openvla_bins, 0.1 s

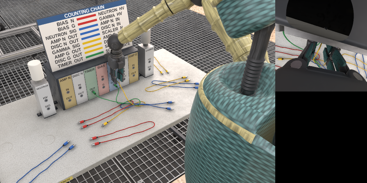R -115 -75 1548, -1 78 63, 83 -35 45, 27. Camera 961, -3 -81 -59

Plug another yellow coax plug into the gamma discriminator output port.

128 124 125 128 128 128 102
